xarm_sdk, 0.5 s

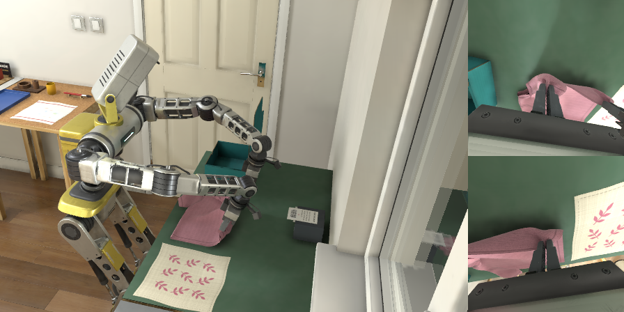R 504 -78 74, -36 0 -93, 0 -100 0, 5. L 553 120 125, -18 0 -98, 0 -100 0, 5. Base. Camera 783 -1314 1124, -17 84 -51, 97 23 5
right.set_servo_cartesian([503.6, -78.2, 73.6, -179.9, 21.3, 0.2])
right.set_gripper_position(39)
left.set_servo_cartesian([553.4, 119.7, 125.5, -180.0, 10.2, 0.2])
left.set_gripper_position(35)
base.move(0.0, 0.0, 0.0)

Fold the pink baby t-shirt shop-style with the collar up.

right.set_servo_cartesian([537.3, -77.8, 43.8, -179.9, 16.4, 0.1])
right.set_gripper_position(53)
left.set_servo_cartesian([596.0, 119.6, 81.2, -180.0, -0.1, 0.1])
left.set_gripper_position(52)
